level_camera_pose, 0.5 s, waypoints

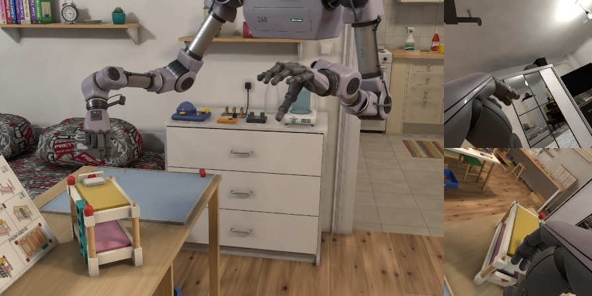R -363 445 1445, -1 100 0, 24 0 -97, 31, tips 15 24 124, 23 70 125, 5 70 125, -11 40 66, -27 38 59. L 112 201 1075, -71 54 -45, 34 82 45, 96, tips 15 12 123, 26 -105 124, 5 -106 125, -16 -106 122, -40 -102 103. Base. Camera 679, 0 28 96, 100 0 0
R409611611499600500524500403031t500500500i500500500m500500500r500500500l500500500 L528550519429554455534582545096t500500500i500500500m500500500r500500500l500500500 B500500500

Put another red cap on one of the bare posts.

R436617650500600500573500431031
